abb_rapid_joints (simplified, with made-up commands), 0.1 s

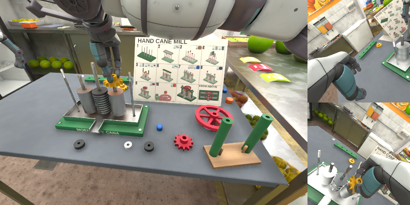R joints 144 10 -83 103 71 -94 87, 679 209 205, -1 0 -100, 100 7 -1, 16, tips 21 41 152, 33 76 153, 8 78 154. L joints -18 92 79 98 97 -75 -5, 673 602 214, 1 0 -100, -97 26 -1, 62, tips 21 -17 153, 34 -99 155, 9 -99 154. Torso joints 236. Base. Head 7 36. Camera 278 11 397, 80 11 -59, 13 -99 0
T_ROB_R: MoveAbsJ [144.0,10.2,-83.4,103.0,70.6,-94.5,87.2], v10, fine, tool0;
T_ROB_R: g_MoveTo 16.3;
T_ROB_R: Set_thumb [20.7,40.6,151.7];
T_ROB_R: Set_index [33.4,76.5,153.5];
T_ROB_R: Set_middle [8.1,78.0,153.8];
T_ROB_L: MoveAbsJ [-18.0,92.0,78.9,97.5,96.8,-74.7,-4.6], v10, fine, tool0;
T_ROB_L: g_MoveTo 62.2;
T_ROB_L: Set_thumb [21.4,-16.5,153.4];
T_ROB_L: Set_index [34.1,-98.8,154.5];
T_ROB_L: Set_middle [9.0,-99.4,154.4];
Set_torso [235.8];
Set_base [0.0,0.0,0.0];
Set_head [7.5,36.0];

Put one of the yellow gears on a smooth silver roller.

T_ROB_R: MoveAbsJ [143.3,10.4,-85.0,104.0,69.5,-93.3,88.4], v150, fine, tool0;
T_ROB_R: g_MoveTo 1.4;
T_ROB_R: Set_thumb [20.8,58.6,145.8];
T_ROB_R: Set_index [31.7,68.3,150.8];
T_ROB_R: Set_middle [8.8,68.9,150.5];
T_ROB_L: MoveAbsJ [-17.9,92.0,79.0,97.5,96.9,-74.8,-4.6], v10, fine, tool0;
T_ROB_L: Set_thumb [21.4,-16.8,153.4];
T_ROB_L: Set_index [33.6,-98.9,154.5];
T_ROB_L: Set_middle [8.9,-100.0,154.4];
Set_base [0.0,0.1,0.0];
Set_head [7.7,36.0];
